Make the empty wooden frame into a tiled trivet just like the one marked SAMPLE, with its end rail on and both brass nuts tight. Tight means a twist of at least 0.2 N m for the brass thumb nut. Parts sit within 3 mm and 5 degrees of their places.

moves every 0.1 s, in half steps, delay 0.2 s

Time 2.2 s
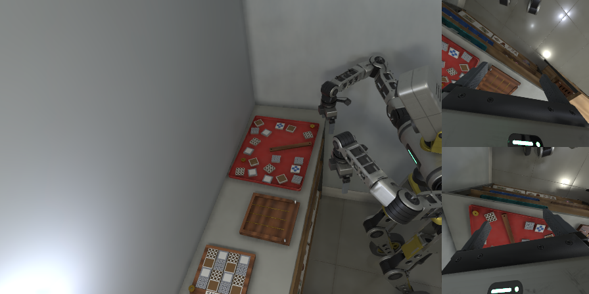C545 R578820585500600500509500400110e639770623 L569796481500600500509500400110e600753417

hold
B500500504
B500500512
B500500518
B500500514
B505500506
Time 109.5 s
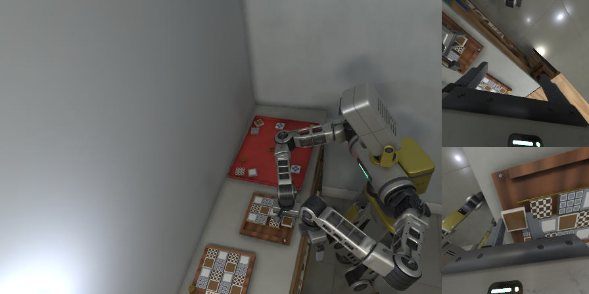C545 R515856476500600500406500533044e523802548 L532796415500600500520500402110e585763371

R498500500
hold
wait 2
R500518500492500502500
R500536498485500505500
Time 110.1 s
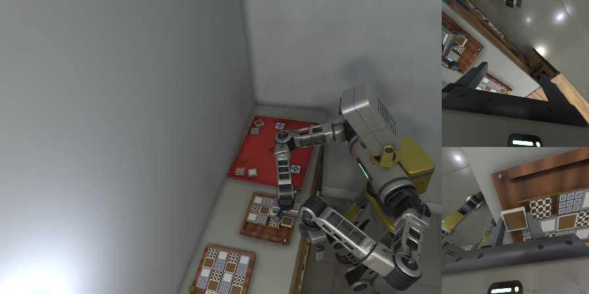C545 R515856476500600500406500533044e523802548 L532796415500600500520500402110e585763371

R500536500489500504500
R498522500
R491510506
R482504510
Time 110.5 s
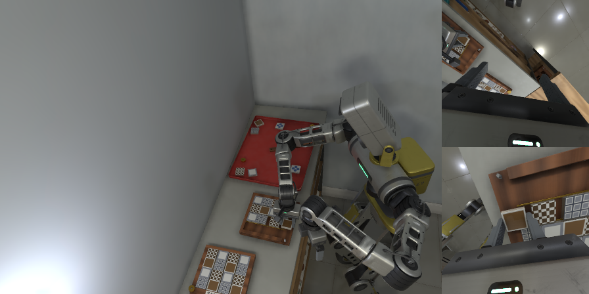C545 R515862476497600493406500533044e524805552 L532796415500600500520500402110e585763371

R484502510507500496500
R489504506515500495510
R497504503514500497505
hold
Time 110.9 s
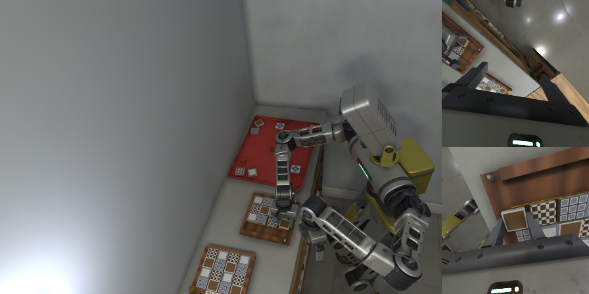C545 R512863477498600495406500533044e524806552 L532796415500600500520500402110e585763371

hold
hold
R500500500
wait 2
R500498500501500506500
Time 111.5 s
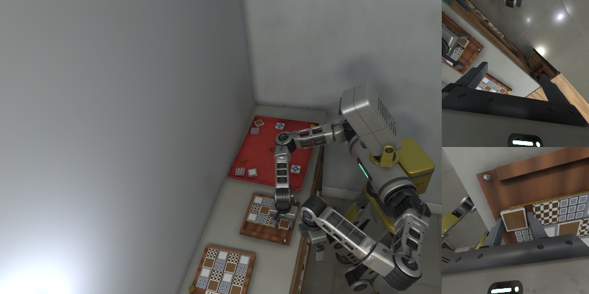C545 R512863478500600501406499533049e524805549 L532796415500600500520500402110e585763371

R500494498505500513500
R502492498507500521500
R502490498507500523500
R500492500506500519500
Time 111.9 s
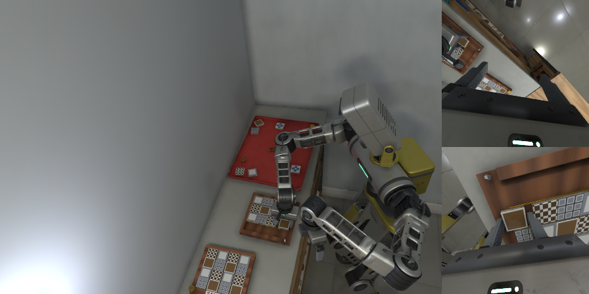C545 R512862478493600503406493533049e523804548 L532796415500600500520500402110e585763371

R498494498505500513500
R492498502
R485500505
R479500509
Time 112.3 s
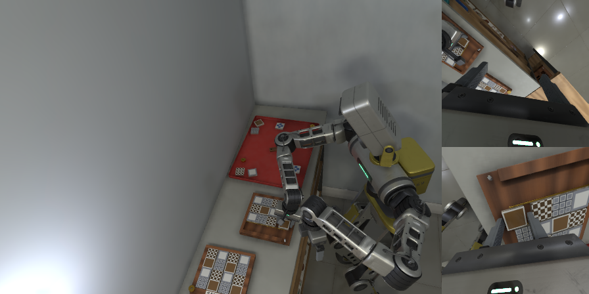C545 R512861477481598507408480533049e523803546 L532796415500600500520500402110e585763371

R481500508
R489500504
hold
hold
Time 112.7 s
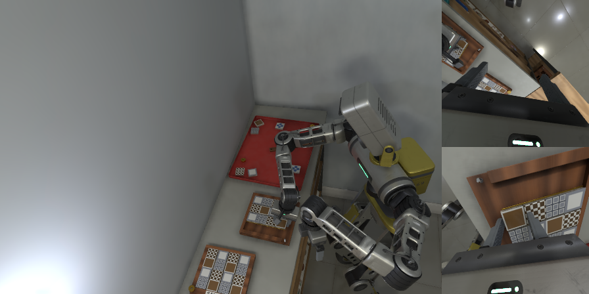C545 R508861479481598507408480533049e523802547 L532796415500600500520500402110e585763371

R502476500496500489500
R503454503491502479500
R493456522488512482500
R477474546488522490500
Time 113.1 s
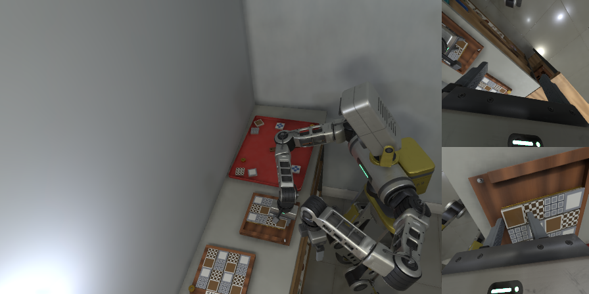C545 R508858479486599505407485533049e523802548 L532796415500600500520500402110e585763371

R462486572485532499500
R454492590484540503500
R447494597485546507500
R445494598486546509503
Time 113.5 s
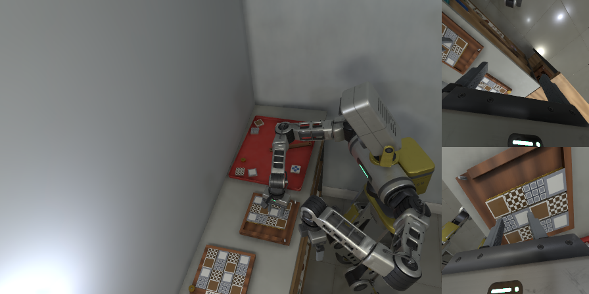C545 R502852490491600496414494551049e524800560 L532796415500600500520500402110e585763371

R445496598486546511500
R446498600486546511500
R444500602488546513500
R444502602491546514500
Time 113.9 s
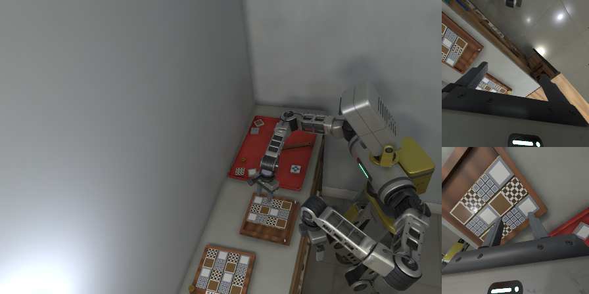C545 R491851511482598490436496577052e532800579 L532796415500600500520500402110e585763371

R444504602491546516500e542490550
R444506602491544516500
R443508604493544516500
R443508604496546517500
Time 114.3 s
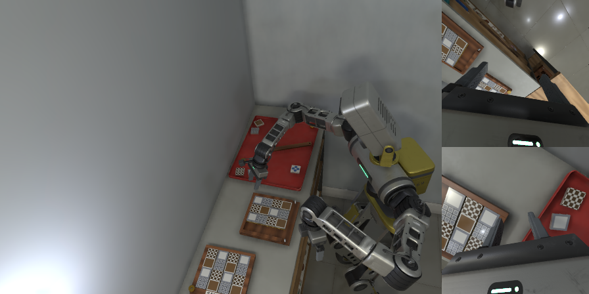C545 R479852533468594491466498594052e542799592 L532796415500600500520500402110e585763371

R444508602496546519500
R449510597498544517500
R460508580499534513500
R473504555500524510500
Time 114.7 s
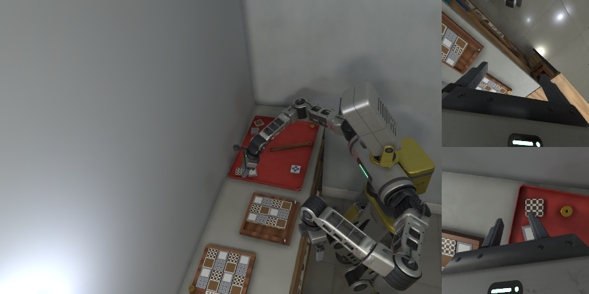C545 R467854555455589500499499600052e549799598 L532796415500600500520500402110e585763371

R486500528
hold
hold
hold
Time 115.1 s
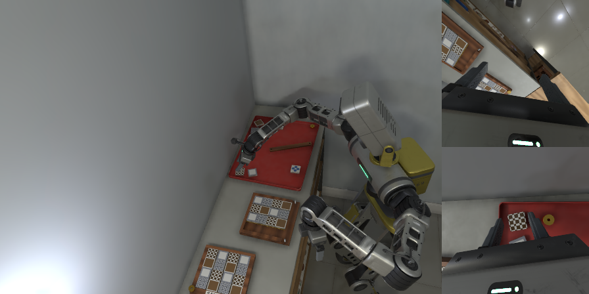C545 R462854565450587507514500599052e550799599 L532796415500600500520500402110e585763371

hold
hold
R502500498
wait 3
R500526500
R500548500
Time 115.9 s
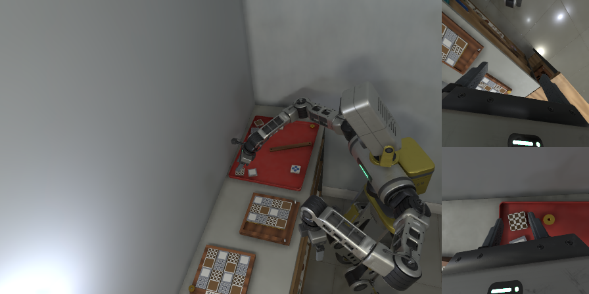C545 R462854565450587507514500599052e550799599 L532796415500600500520500402110e585763371

R500554500
R500542498
R502524500
R502508500
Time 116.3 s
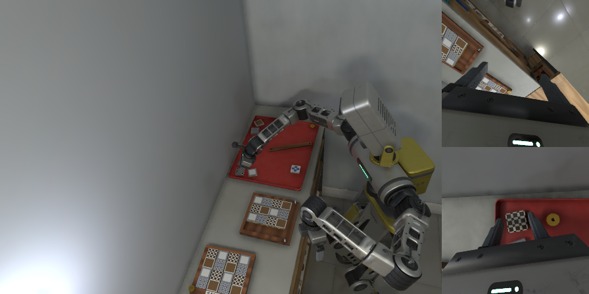C545 R462862565451587507514500599052e550802599 L532796415500600500520500402110e585763371

hold
R500500500500500500485
hold
hold
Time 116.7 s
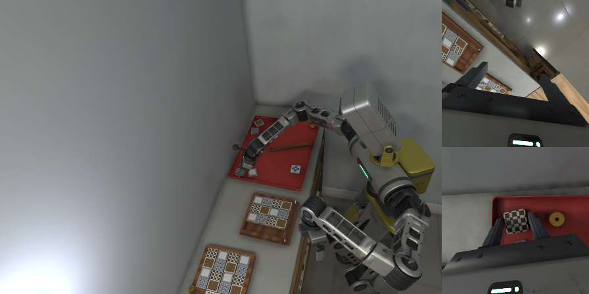C545 R462865565450587507514500599052e550803598 L532796415500600500520500402110e585763371

hold
R500500500500500500491
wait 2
R500474500
R499448496
R502434479500492500500e499474504
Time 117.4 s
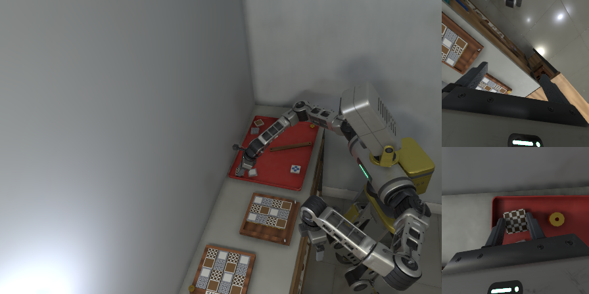C545 R462865565451587507514500599044e550803598 L532796415500600500520500402110e585763371

R505440456500482500500
R509460430500470500500
R511482408500460500500
R512494395500454500500
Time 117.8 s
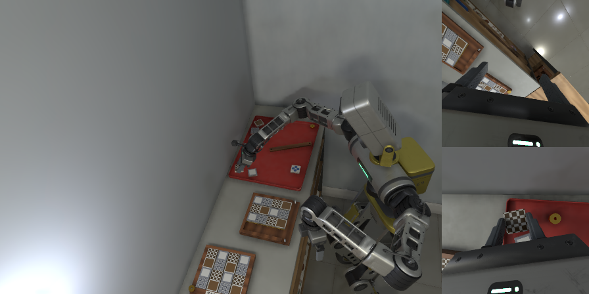C545 R463852558450586502505500600044e549799599 L532796415500600500520500402110e585762371

R512494393500452500500
R513496391500452500500
R515496390500452500500
R515500390498452500500e468502464
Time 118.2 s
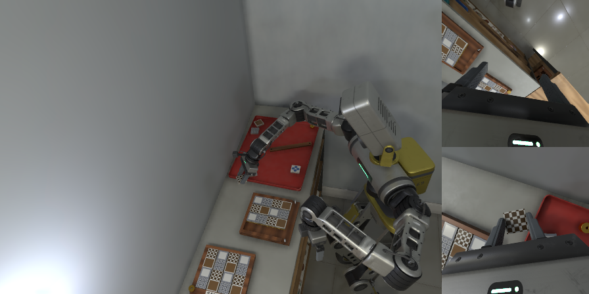C545 R466850536452587486471499596044e545800595 L532796415500600500520500402110e585762371

R516502392498452500500
R516504394500452500500
R518506394500452500500
R518508394500452500500
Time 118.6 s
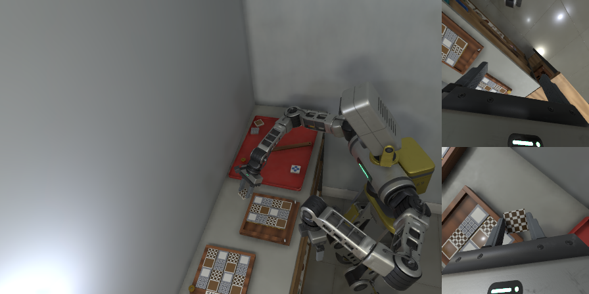C545 R469851513460587470440500580044e538801587 L532796415500600500520500402110e585762371

R518510394500452500500
R516510396500454500500
R516510404500458500500
R514508425500466500500
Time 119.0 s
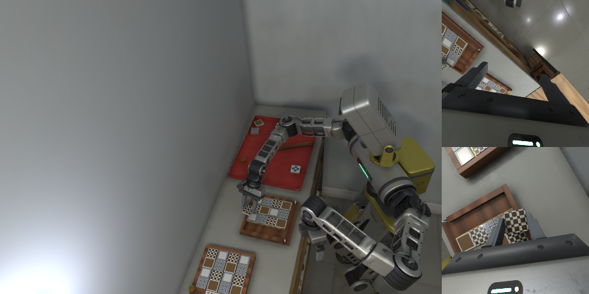C545 R472852493471587459418500557044e531804574 L532796415500600500520500402110e585762371

R509504449500476500500
R505502476498488500500
R503500493
hold
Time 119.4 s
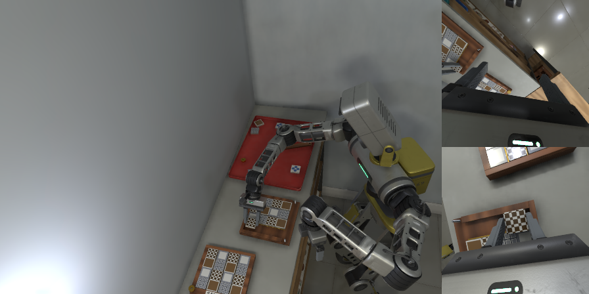C545 R475854476483587453406500534044e526805562 L532796415500600500520500402110e585762371

hold
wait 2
R498500500
hold
hold
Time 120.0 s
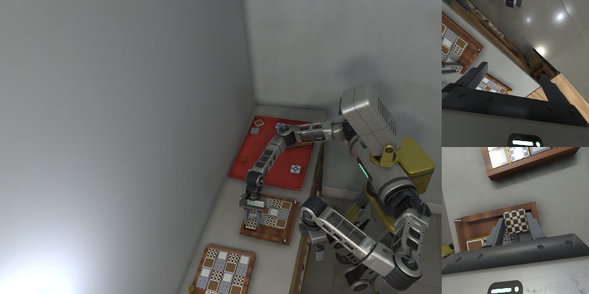C545 R476854476483586453406500533044e526806561 L532796415500600500520500402110e585762371

hold
R500518502509500496500
R501536504515500495500
R500536502511500496500
R500524500
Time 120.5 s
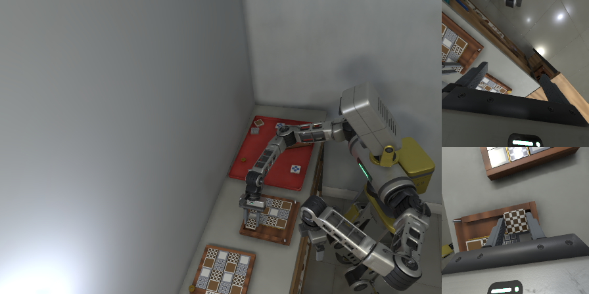C545 R475854476483587453406500533044e526806560 L532796415500600500520500402110e585762371

R498510498
R499504496
R500502498493500504500
R500504498485500505510
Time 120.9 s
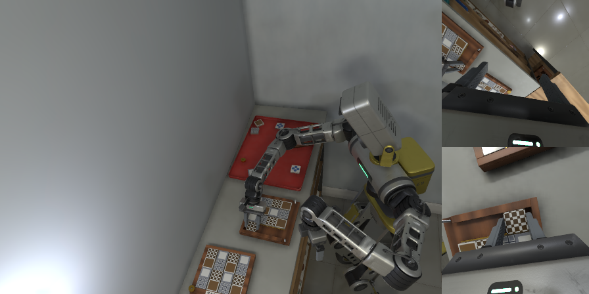C545 R475861476486590459406500533044e525807557 L532796415500600500520500402110e585762371

R500504498489500504505
hold
hold
R500500502
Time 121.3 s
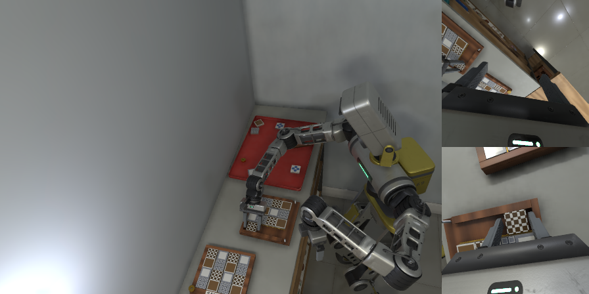C545 R475861476483587453406500533049e527809560 L532796415500600500520500402110e585762371

hold
hold
hold
hold
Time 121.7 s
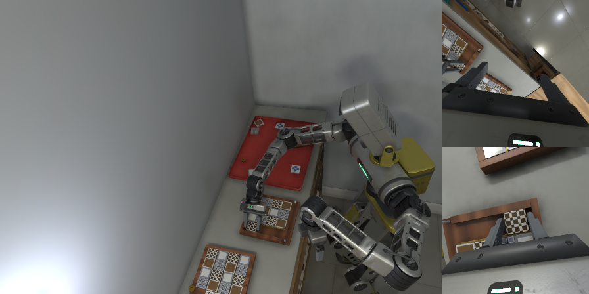C545 R475862476483587453406500533049e527809560 L532796415500600500520500402110e585762371

R500474500
R501448506498504500500
R503446532498514500500
R503466561500524500500
R505482589500534500500
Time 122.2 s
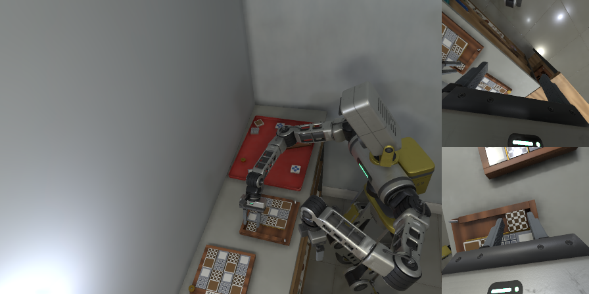C545 R475855477482586453407500536049e526807561 L532796415500600500520500402110e585762371

R507492607500542500500
R509498617500546500500
R509498617500546498500e550484581
R509498619500546498500e553480574
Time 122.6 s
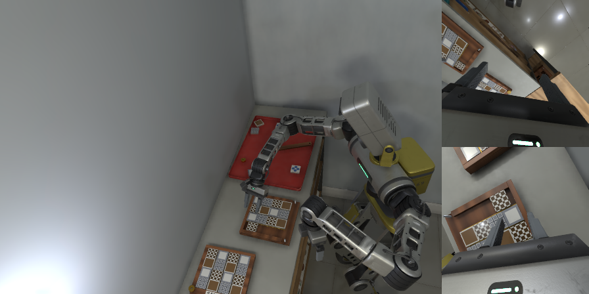C545 R477851497470586460419500559049e532804577 L532796415500600500520500402110e585762371

R509498619502546500500e558480571
R509498619502546500500
R509498619500546500500
R509498619500546500500
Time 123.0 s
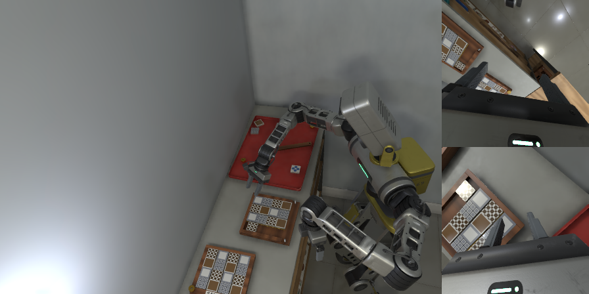C545 R479851522458586472444500583049e544800593 L532796415500600500520500402110e585762371

R511500618500546498500
R511500618500546500500
R512500620502546500500
R512500620502546500500
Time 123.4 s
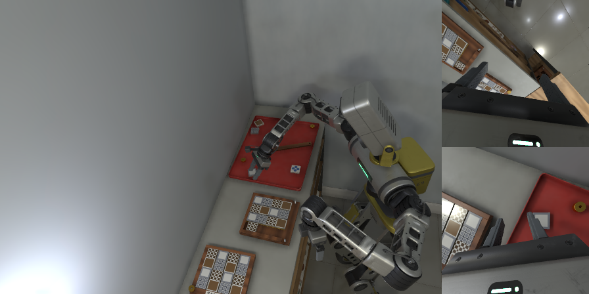C545 R481850548451586487475500597049e557797604 L532796415500600500520500402110e585762371

R514502620500546500500
R514504620500546500500
R514504620500546500500
R514504620500546500500
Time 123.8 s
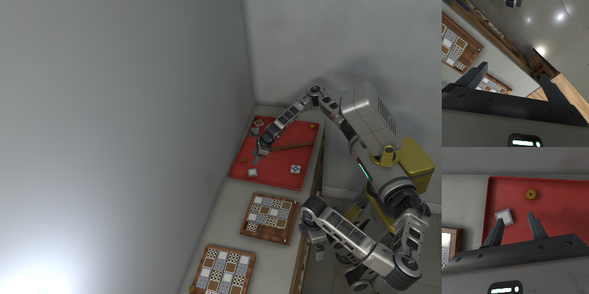C545 R484850573450586504509500600049e569792611 L532796415500600500520500402110e585762371

R516504619500546500500
R516504619500546500500
R516506619500546500503
R516506619502546500500
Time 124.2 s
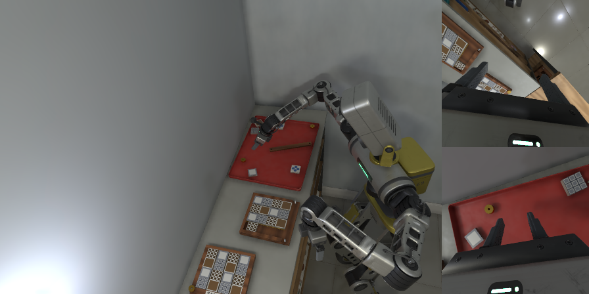C545 R487851599454586521542501591049e577788614 L532796415500600500520500402110e585762371

R517506617502546498500
R517506617500546500500
R519508617500546500500
R519508617500546500500
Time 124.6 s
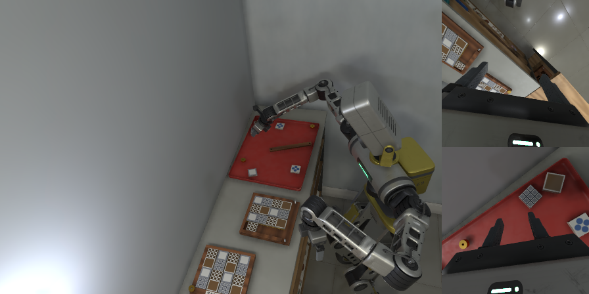C545 R490853624464587535570500572052e579787614 L532796415500600500520500402110e585762371

R517506609502544500500
R512504585502534500500
R508502558500522500500
R504500530500512500500
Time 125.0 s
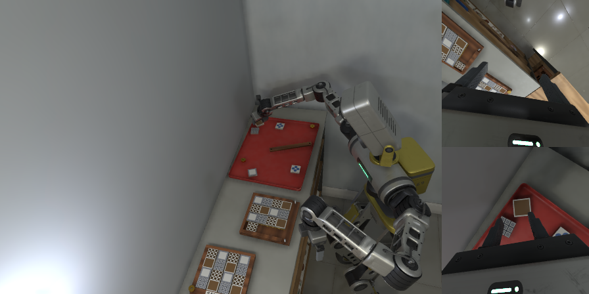C545 R493854646476587544588500548052e576789613 L532796415500600500520500402110e585762371

hold
hold
R500500500
R500504500
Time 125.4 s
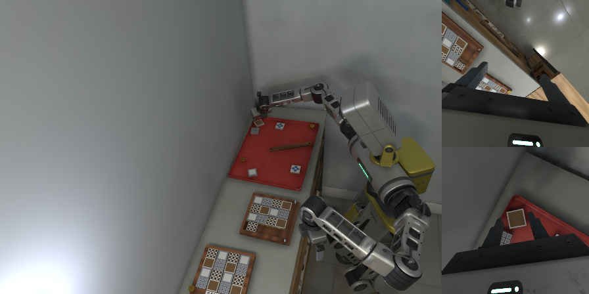C545 R495854654481587546592500538052e574790613 L532796415500600500520500402110e585762371

R500526500
R500546498
R500552498
R500542498
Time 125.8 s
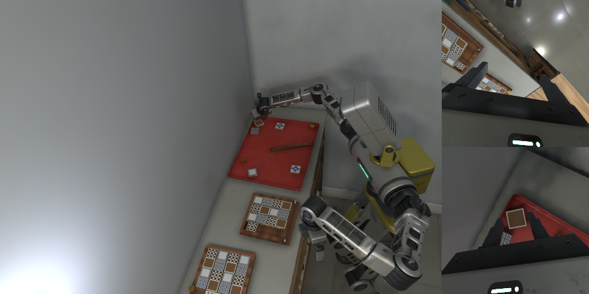C545 R495858654481587546592500538052e573791613 L532796415500600500520500402110e585762371

R500524500
hold
hold
R500500500500500500485
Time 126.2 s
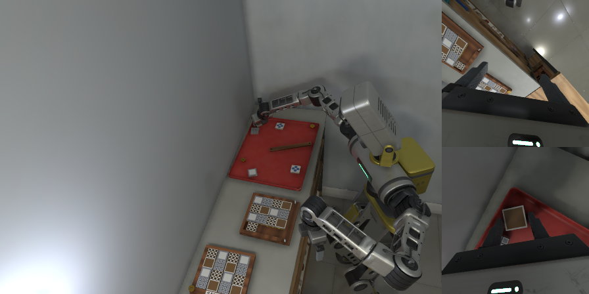C545 R495865654481587546592500538052e571793612 L532796415500600500520500402110e585762371

hold
hold
hold
hold
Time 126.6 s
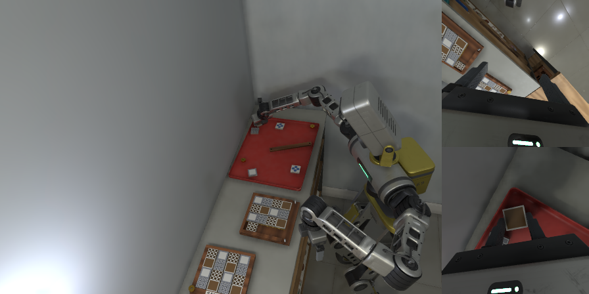C545 R495865654481587546592500538044e571793612 L532796415500600500520500402110e585762371

R500500500500500500491
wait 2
R500472498
R499444494500498500500
R499434476500490500500
R498444451500480500500
R496464423500470500500
